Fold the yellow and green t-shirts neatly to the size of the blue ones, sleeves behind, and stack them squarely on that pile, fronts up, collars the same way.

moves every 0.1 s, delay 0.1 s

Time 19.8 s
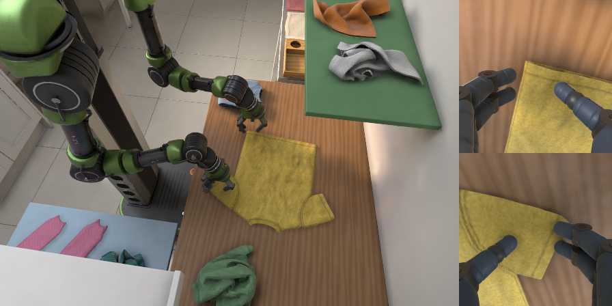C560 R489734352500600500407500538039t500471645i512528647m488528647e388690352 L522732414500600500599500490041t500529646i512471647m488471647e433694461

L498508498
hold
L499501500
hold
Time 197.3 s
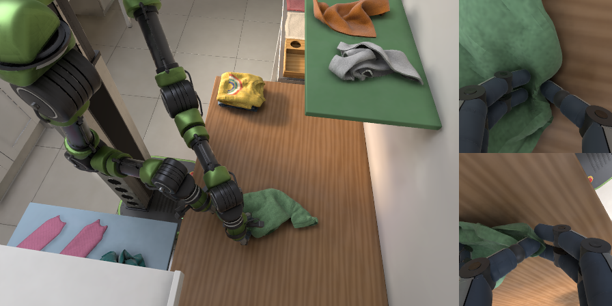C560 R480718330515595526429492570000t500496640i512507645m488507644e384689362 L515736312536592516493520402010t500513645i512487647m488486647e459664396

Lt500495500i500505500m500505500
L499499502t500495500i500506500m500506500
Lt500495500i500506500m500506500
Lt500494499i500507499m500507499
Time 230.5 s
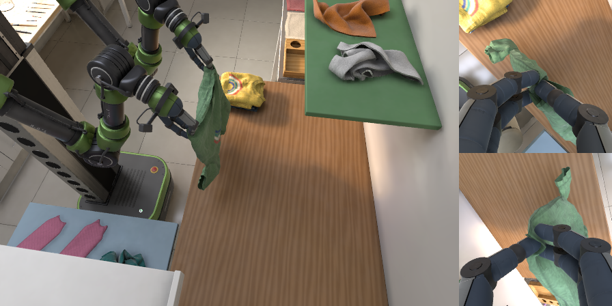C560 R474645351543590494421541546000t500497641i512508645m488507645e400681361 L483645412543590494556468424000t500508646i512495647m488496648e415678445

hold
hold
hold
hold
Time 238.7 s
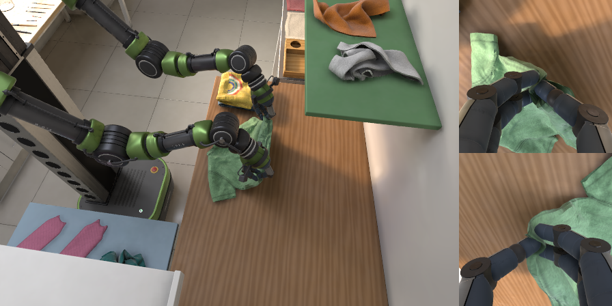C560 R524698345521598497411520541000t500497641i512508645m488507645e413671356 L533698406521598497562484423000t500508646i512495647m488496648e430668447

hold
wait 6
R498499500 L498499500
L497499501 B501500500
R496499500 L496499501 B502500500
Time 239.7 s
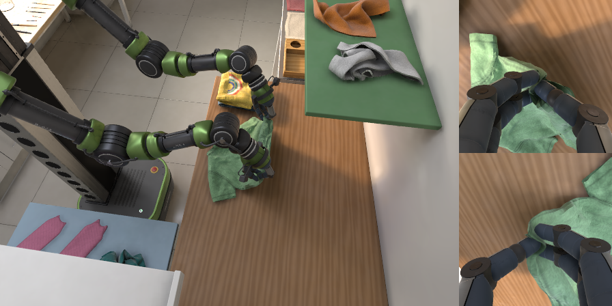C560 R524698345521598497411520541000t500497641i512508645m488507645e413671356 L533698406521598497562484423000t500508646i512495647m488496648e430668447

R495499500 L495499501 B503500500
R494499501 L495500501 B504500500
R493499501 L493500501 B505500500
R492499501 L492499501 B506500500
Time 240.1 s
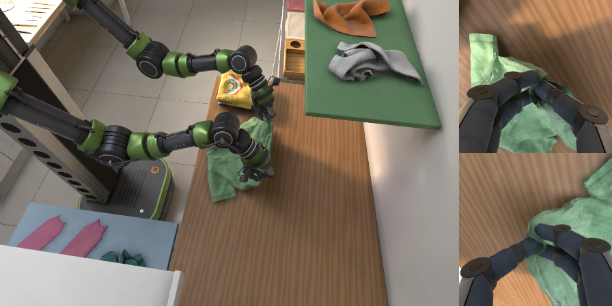C560 R524698344521598497411521541000t500497641i512508645m488507645e413672356 L533698406521598497562484423000t500508646i512495647m488496648e430668447

R490499502 L490499501 B507500500
R489499502 L489499501 B508500500
R487499502 L487499502 B509500500
R486499502 L486499502 B510500500
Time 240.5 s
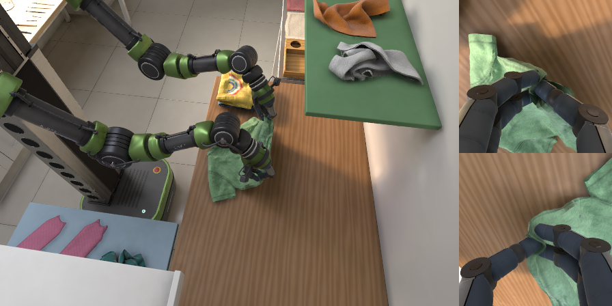C560 R524698344521598497411521541000t500497641i512508645m488507645e414673356 L533698406521598497562484423000t500508646i512495647m488496648e431670447

R485500502 L485499502 B510500500
R484500502 L484500502 B511500501
R483499502 L483499503 B512500501
R482499503 L483499503 B513500500
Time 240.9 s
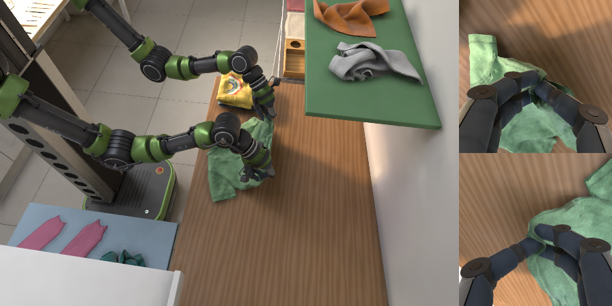C560 R525698345521598497411521541000t500497641i512508645m488507645e415676356 L534698406521598497562484423000t500508646i512495647m488496648e432673447

R482499503 L482500503500500501500 B513500500
R480500503 L481499502 B514500500
R479499502 L479499503 B514500500
R479499502 L478499503 B515500500
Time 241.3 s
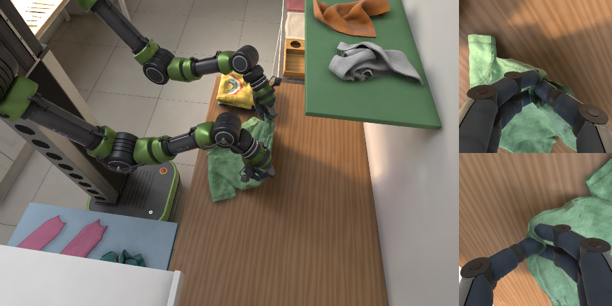C560 R525698344521598497411521541000t500497641i512508645m488507645e417679355 L534699406521598497562484423000t500508646i512495647m488496648e434676447

R478499503 L478499503 B515500500
R478499503 L478499503 B516500500
R477499503 L477499503 B516500501
R477499503 L477499503 B517500501
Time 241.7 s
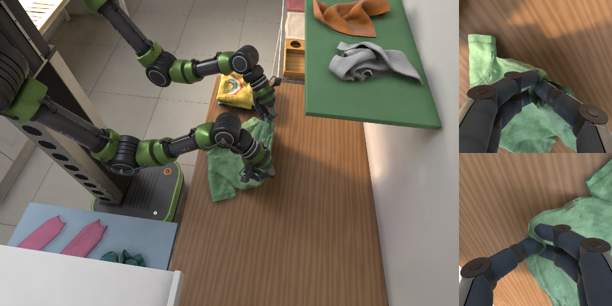C560 R525698344521598497411521541000t500497641i512508645m488507645e418682354 L534698406521598497562484423000t500508646i512495647m488496648e436680448

R476500503 L476500503 B517500500
R476500503 L476499503 B517500500
R476499503 L476500504 B517500500
R475499504500500501500 L476499504 B517500500
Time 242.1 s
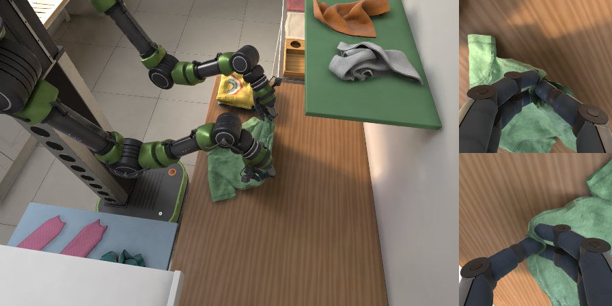C560 R525698344521598497411521541000t500497641i512508645m488507645e420685354 L534698406521598497562484423000t500508646i512495647m488496648e438683448

R476499504 L476500504 B517500500
R476500504 L476499503 B517500501
R476499504 L476499503 B516500501
R476499503 L476499503 B516500500
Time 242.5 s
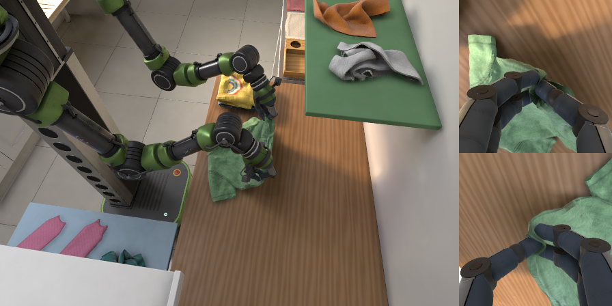C560 R525698345521598497411520541000t500497641i512508645m488507645e421688353 L534698406521598497562484423000t500508646i512495647m488496648e439686448

R476499503 L476499503 B516500500
R477499503 L477499503 B516500500
R478500503 L478500503 B516500500
R479499503 L479500503 B515500500
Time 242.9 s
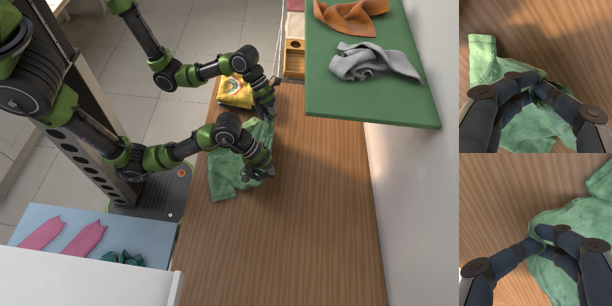C560 R525698344521598497411520540000t500497641i512508645m488507645e422690352 L534698406521598497562484423000t500508646i512495647m488496648e441688449

R479500503 L479499503 B515500501
R479499503 L479499503 B514500501
R480499503 L480499503 B513500500
R481499503 L481499503 B513500500
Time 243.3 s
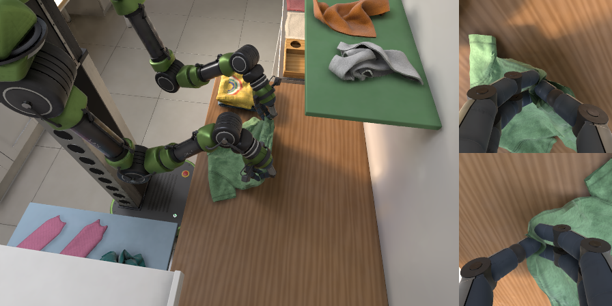C560 R525698345521598497411520540000t500497641i512508645m488507645e424691351 L534698406521598497562484423000t500508646i512495647m488496648e442690450

R481499502 L482499503 B512500500
R483500502 L483499502 B511500500
R484500502 L484500502 B511500500
R485499502 L485499502 B510500500
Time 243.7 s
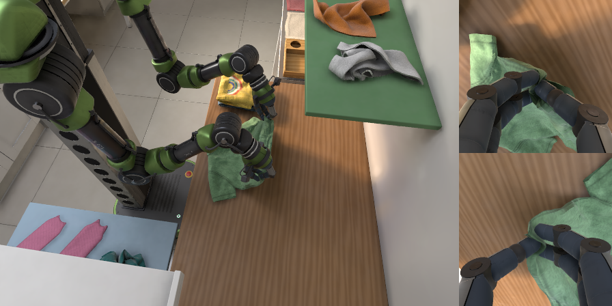C560 R525698344521598497411520540000t500497641i512508645m488507645e424692351 L534698406521598497562485423000t500508646i512495647m488496648e443691450

R487499502 L487500502 B509500500
R488499502500501500500 L487500502 B508500500
R488499502 L488499502 B507500500
R490499502 L490499501 B506500500
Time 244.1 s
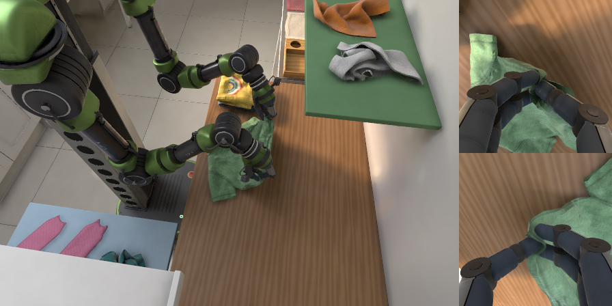C560 R525698345520598497411520541000t500497641i512508645m488507645e424693350 L533698406521598497562485423000t500508646i512495647m488496648e444692451

R491499501 L491499501 B505500500
R492500501 L493499501 B504500500
R494500501 L494500501 B503500500
R495499501 B503500500
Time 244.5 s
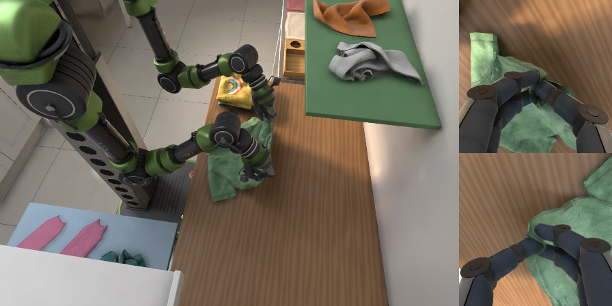C560 R524698345520598497411520541000t500497641i512508645m488507645e424693350 L533698406520598497562485423000t500508646i512495647m488496648e444692451

L497499501
R498499500
hold
L498499500
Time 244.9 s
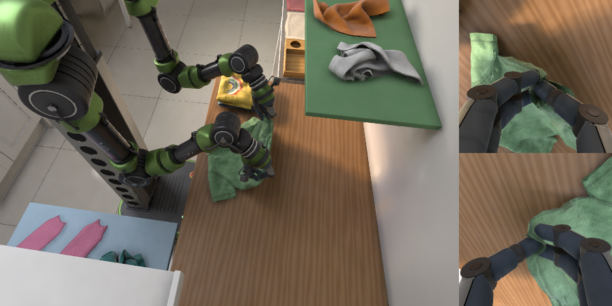C560 R524698345520598497411520541000t500497641i512508645m488507645e424693350 L533698406520598497562485423000t500508646i512495647m488496648e444693452

hold
hold
hold
R501500500 L501500500
R502501499500500499500 L502501499500500499500
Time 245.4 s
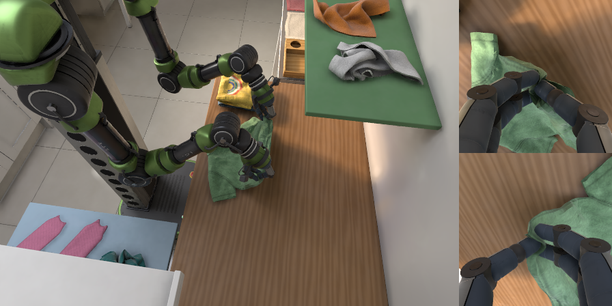C560 R524698345520598497411520541000t500497641i512508645m488507645e424693350 L533698406520598497562485423000t500508646i512495647m488496648e444693452

R505503499500501498500 L506503498500500498500
R509506498 L510505497
R513509496500501497500 L515509496500501497500
R518512495500501496500 L519511495499501496500
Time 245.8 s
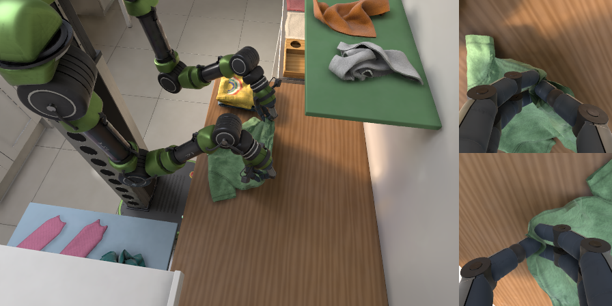C560 R526700344522598497412521542000t500497641i512508645m488507645e424693350 L535700405522598497562484423000t500508646i512495647m488496648e444693451

R520514494500502494500 L522513494499501495500
R522516494499502494500 L523515493499501494500
R522516494499502494500 L523516493499500494500
R522517494499502494500 L524517493499500494500
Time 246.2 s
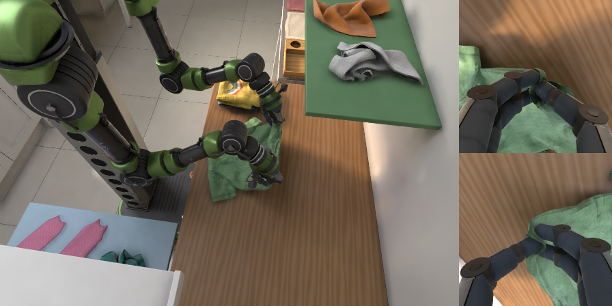C560 R533704342527596496414526543000t500497641i512508645m488507645e425693349 L543704403527596496560480423000t500508646i512495647m488496648e446692451

R522517494500502493500 L524517493499501494500
R522518494500502493500 L524517493499501493500
R521518494500501493500 L523518493499501493500
R521518493500501494500 L523518493499501493500
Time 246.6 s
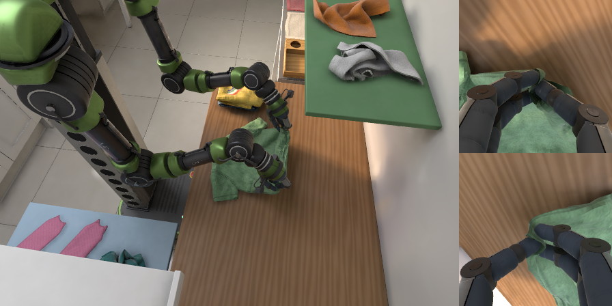C560 R541710340533594495417532545000t500497641i512508645m488507645e426693349 L551710401533594495558475423000t500508646i512495647m488496648e448692450

R520519494500501494500 L522519493499501494500
R520519494499501493500 L522519494500500493500
R520520494499502493500 L522520494500500493500
R520520494499502493500 L522520494499501493500
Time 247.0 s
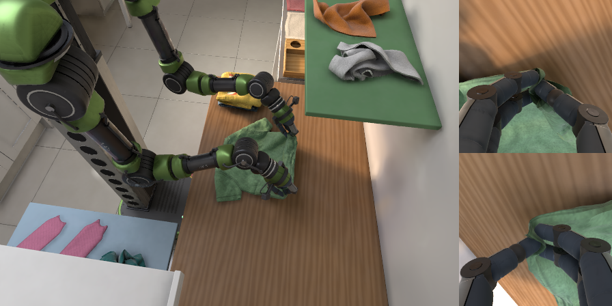C560 R548716338539592494419537546000t500497641i512508645m488507645e427693349 L558716398539592494556471422000t500508646i512495647m488496648e450691449

R520520494500502494500 L522520493499501494500
R520520494500501494500 L522520494499501494500
R520520493500501494500 L522520494499501494500
R520520493500501493500 L521520494500501493500
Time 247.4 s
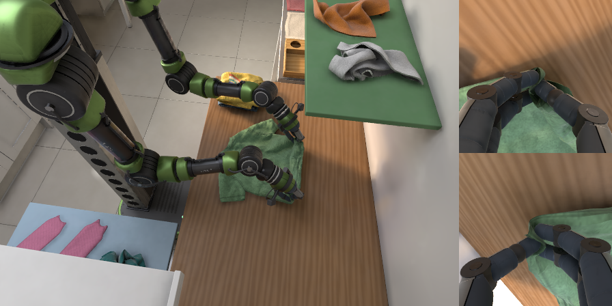C560 R555723336545589493423543547000t500497641i512508645m488507645e430693349 L566723396545589493553467422000t500508646i512495647m488496648e452691448

R520519494500502494500 L521519494500501493500
R518518495500502494500 L519518494500500494500
R516515496500502495500 L517516495500500495500
R513512496500501496500 L514513496500500496500
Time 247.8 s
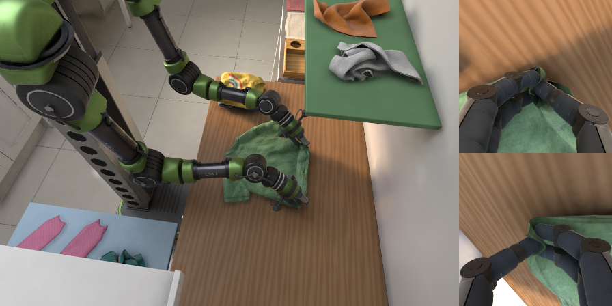C560 R561729334551586492427548549000t500497641i512508645m488507645e433692349 L573729394551586493550464422000t500508646i512495647m488496648e456689447

R509509497500501497500 L510509497500501497500
R506506498 L506506498
hold
R501500500500500499500 L501501500
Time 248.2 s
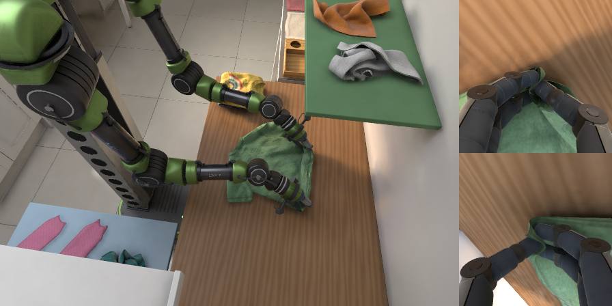C560 R565732333553584492429550550000t500497641i512508645m488507645e436691348 L576732393553584492549462421000t500508646i512495647m488496648e458688446

hold
hold
hold
L500499499t500475485i500519490
L501499498t500480489i500514493m500516491
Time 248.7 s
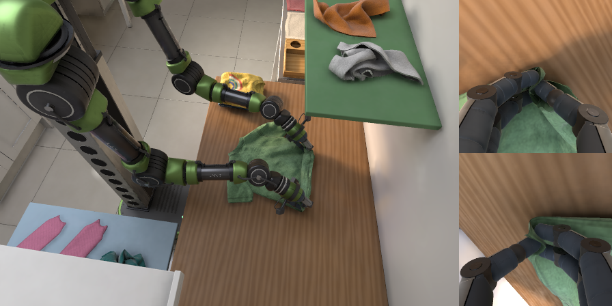C560 R565732333554584492429550550000t500497641i512508645m488507645e436691348 L577733393554584492548462421000t500508646i512495647m488496648e459688445

L501499498t500495496i500501497m500502496
L501499498t500501499i500497499m500497498
L501499498t500510500i500489500m500489499
L501499497t500507501i500493501m500493500
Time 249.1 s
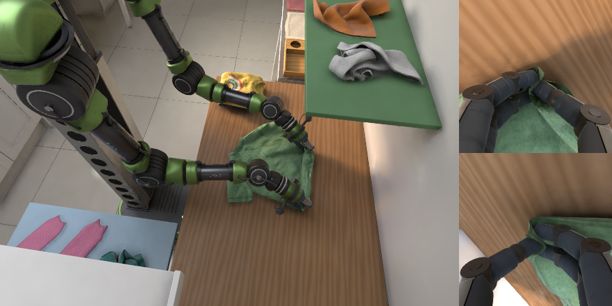C560 R565732333554584492429550550000t500497641i512508645m488507645e436691348 L577733392554584492548462421000t500508645i512493646m488493646e460688445

L501499497t500511501i500489501m500488500
L501499497t500504500i500496500m500495500
L502499497t500506500i500494500m500493500
L502499497m500496500
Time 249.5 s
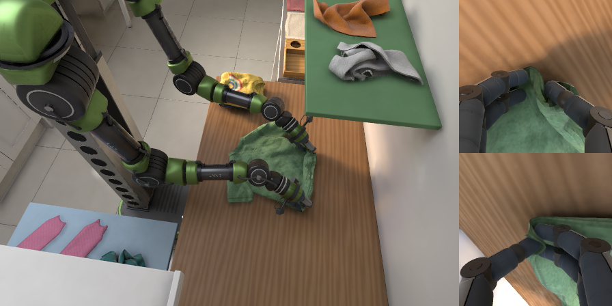C560 R565732333554584492429550550000t500497641i512508645m488507645e436691348 L578733391554584492549462421018t500518646i512483646m488483646e460688445

L501499497t500505500i500495500m500495500
L501499497t500504500i500496500
L501499498t500505500i500495500m500495500
L501499498i500496500
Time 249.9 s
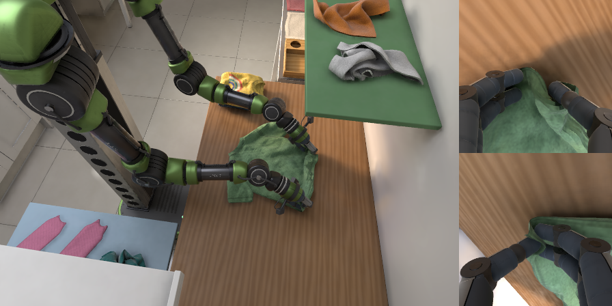C560 R565732333554584492429550550000t500497641i512508645m488507645e436691348 L579732390554584492548462421029t500523646i512478646m488478646e461687444

L501499498t500505500i500495500m500495500
L501499497
hold
L500498499
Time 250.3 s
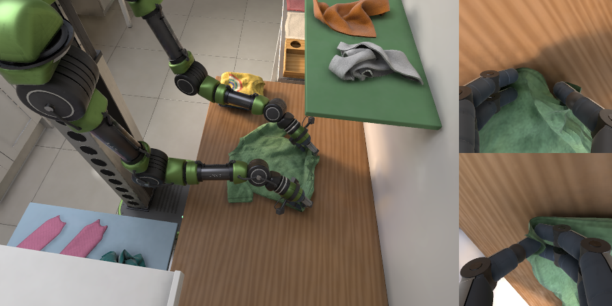C560 R565732333554584492429550550000t500497641i512508645m488507645e436691348 L580733389554584492548462421039t500529646i512473647m488473646e462687443

L501495501500501500500
L503490504501503500500
L507482507503506501500
L510475510505509502500
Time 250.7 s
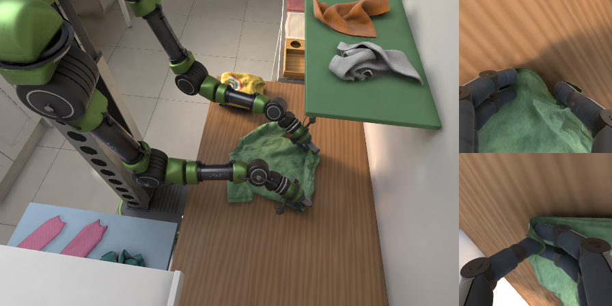C560 R565732333554584492429550550000t500497641i512508645m488507645e436691348 L580731390553584492547463420040t500529646i512472647m488472646e463687443

L510476511507512502500
L509481511509514502500
L507487509510516502500
L506490509510517502500
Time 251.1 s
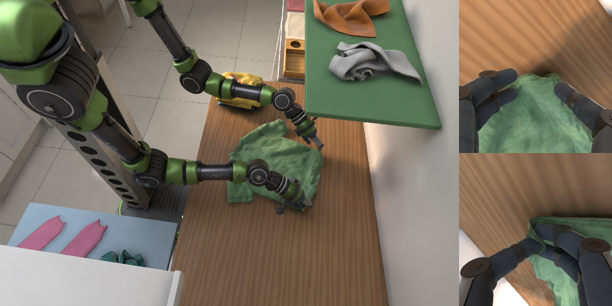C560 R565732333554584492429550550000t500497641i512508645m488507645e436691348 L584724393551586492537470412040t500529646i512472647m488472646e467685444

L505492508510517502500
L505492508509517501500
L504493507509517501500
L503494506509517501500
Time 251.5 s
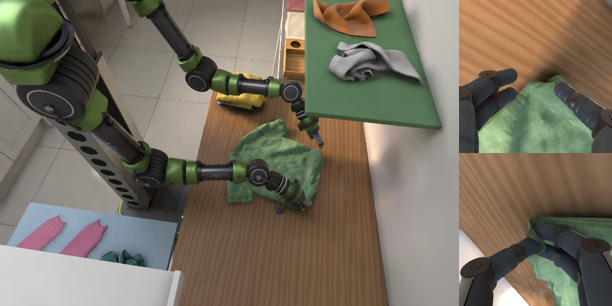C560 R565732333554584492429550550000t500497641i512508645m488507645e436691348 L586722395548588492520481404040t500529646i512472647m488472646e473682444

L503495505510517501500
L503495505510517501500
L502497504509517500500
L501497503509517500500
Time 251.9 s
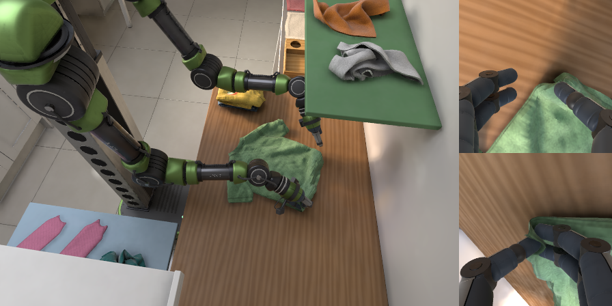C560 R565732333554584492429550550000t500497641i512508645m488507645e436691348 L587721397545589493501492400040t500529646i512472647m488472646e478679444

L500498502508517500500
L500497502507515499500
L499498501506512499500
L499499501504508499500
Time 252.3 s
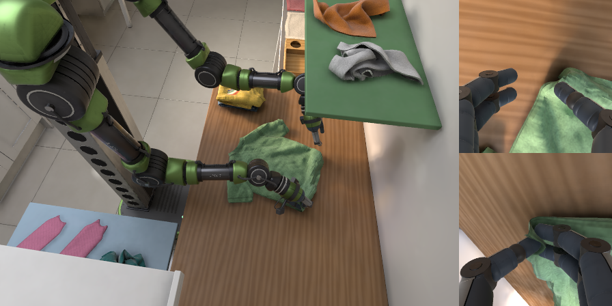C560 R565732333554584492429550550000t500497641i512508645m488507645e436691348 L587720398545589493483500401040t500529646i512472647m488472646e482677443

hold
L499499500501502500500
hold
hold
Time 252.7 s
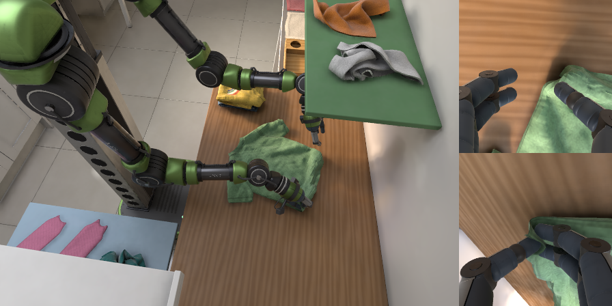C560 R565732333554584492429550550000t500497641i512508645m488507645e436691348 L587720398545589493478503402040t500529646i512472647m488472646e483676443

hold
L499500500499500500500
L498500500498501501500
L497502499496502501500
L497503498494502501500
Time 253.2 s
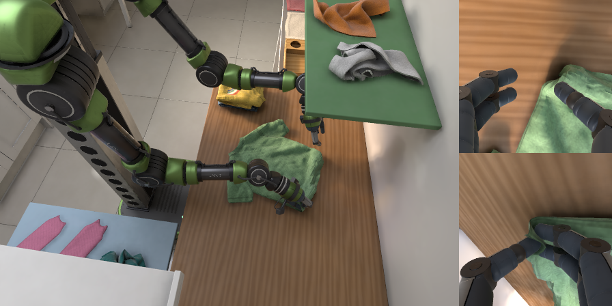C560 R565732333554584492429550550000t500497641i512508645m488507645e436691348 L587720397544589492477502403040t500529646i512472647m488472646e483676443

L496506497493503502500
L496507496492504502500
L497509496492504502500
L497510496491504502500
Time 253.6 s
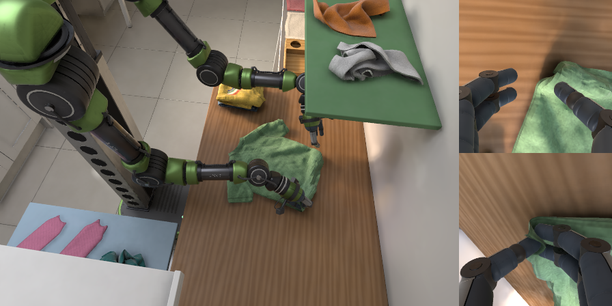C560 R565732333554584492429550550000t500497641i512508645m488507645e436691348 L586722396542589483474494404040t500529646i512472647m488472646e483676444

L497511497491504502500
L497512498491504502500
L498514498492504502500
L498516498492504502500
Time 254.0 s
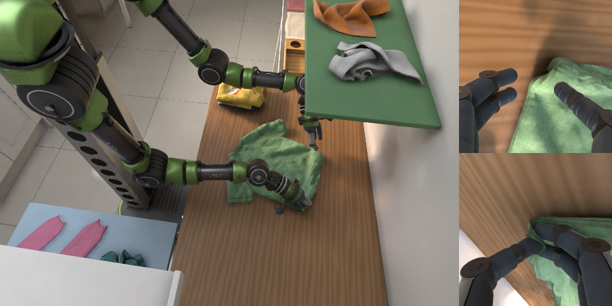C560 R565732333554584492429550550000t500497641i512508645m488507645e436691348 L585726395539588473470484406040t500529646i512472647m488472646e484675446

L499517499492504501500
L499517499492504501500
L499514499493503501500
L499511499
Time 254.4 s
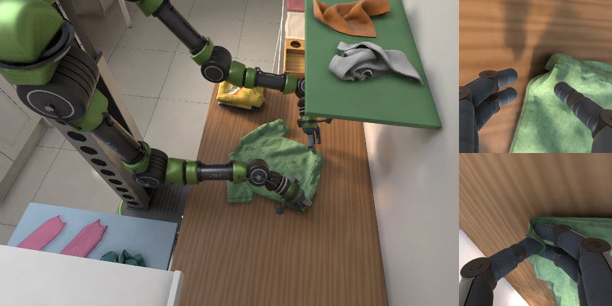C560 R565732333554584492429550550000t500497641i512508645m488507645e436691348 L585732394536586464466476409040t500529646i512472647m488472646e487674447

L499506500
L499502500499501500500
hold
hold
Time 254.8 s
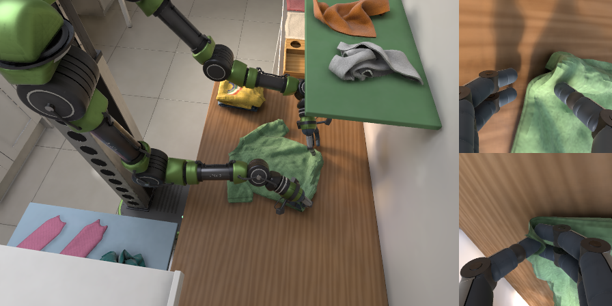C560 R565732333554584492429550550000t500497641i512508645m488507645e436691348 L585734394535585461465473410040t500529646i512472647m488472646e489672447

hold
L498501499t500499500
L498502498t500495499i500503500m500503500
L498502497t500496500
L498501496t500495499i500504499m500504499
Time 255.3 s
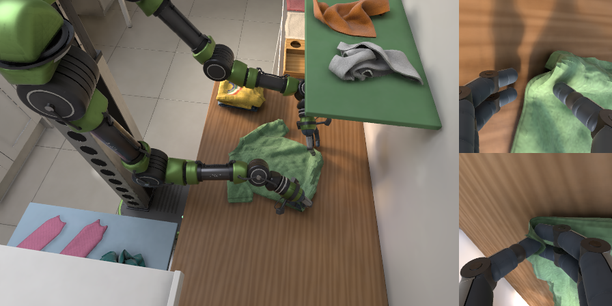C560 R565732333554584492429550550000t500497641i512508645m488507645e436691348 L585735393535585460465473410036t500527645i512474646m488474646e489672447

L498500496t500489497i500509498m500509498
L498500496t500486495i500511497m500511497
L498500496t500482493i500515496m500515496
L498500496t500482492i500515495m500515495
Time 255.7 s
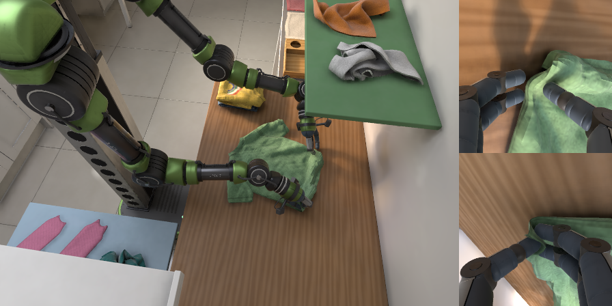C560 R565732333554584492429550550000t500497641i512508645m488507645e436691348 L585735392535585460465473410014t500514642i512483644m488483644e489672447

L498500496t500487495i500513496m500513496
L498500496t500491498i500510498m500509498
L498500495i500509498m500508498
L498500495t500491497i500510497m500509497
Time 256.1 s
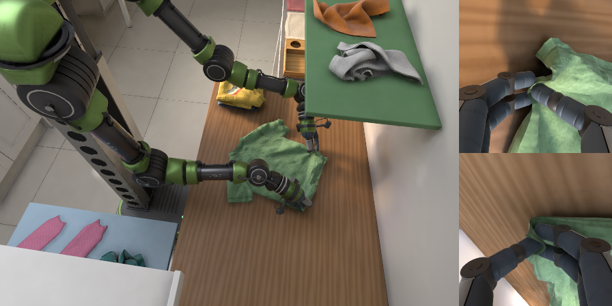C560 R565732333554584492429550550000t500497641i512508645m488507645e436691348 L585736391535585460465473410000t500504639i512491643m488492643e489672446

L498500496t500490495i500512495m500511496
L498500496t500489495
L498499495i500512495m500511496
L497499495
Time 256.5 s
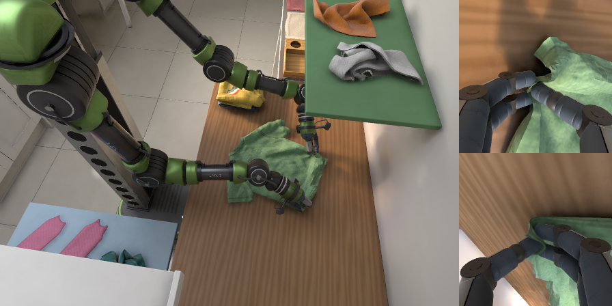C560 R565732333554584492429550550000t500497641i512508645m488507645e436691348 L584736389535585460465473410000t500504640i512492644m488493644e489671445

L498499496i500513495m500512495
Lt500488495
Lt500488494
Lt500487494i500514494
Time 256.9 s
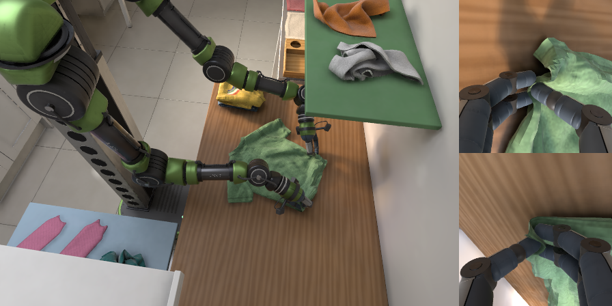C560 R565732333554584492429550550000t500497641i512508645m488507645e436691348 L584736388535585460465473410000t500504641i512492645m488493644e489671445

Lm500513494
hold
Lt500487493
Li500515493m500514494
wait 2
L498498500500499500500
R499499500501500500500 L498498500501499500500t500486493
L499497500502499499500
R499499500501500500500 L499495499504499499500
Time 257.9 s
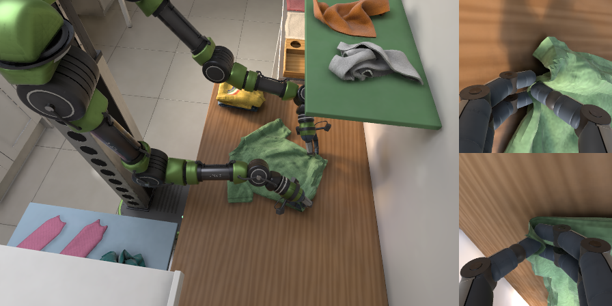C560 R565732333554584492429550550000t500497641i512508645m488507645e436691348 L584736388535585461466473410000t500504641i512492645m488493645e488672445

R499499500502499500500 L499494498506499498500
L498492498508499498500
R499499500503499500500 L498491497509499498500m500514493
R499499499503499500500 L498490497509499498500
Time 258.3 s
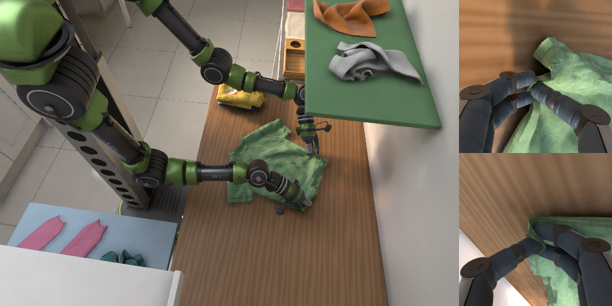C560 R565732333554584494429549550000t500497641i512508645m488507645e436691348 L584734388537587467466480408000t500504641i512492645m488493645e487673444

R500499499503499500500 L497491496510498497500
R500499500503499500500 L497491495510498497500
R500499500503499501500 L496491493510498497500
R499499500503499501500 L495491490510498497500
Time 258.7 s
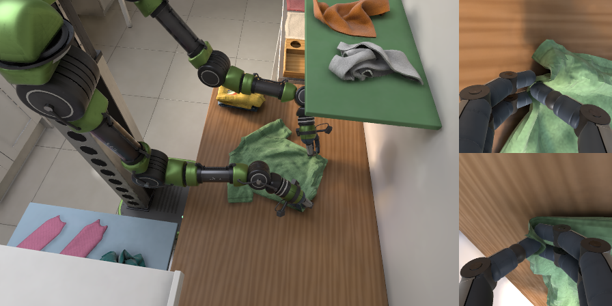C560 R565733332553584498428547551000t500497641i512508645m488507645e436691348 L584732386540589477467491406000t500503641i512492645m488493645e485674442

R499499500503499501500 L493491486510498497500
R499499500503499500500 L491491483510498496500
R499499500503499500500 L490492481509498496500
R499499500503499500500 L490494481509498496500
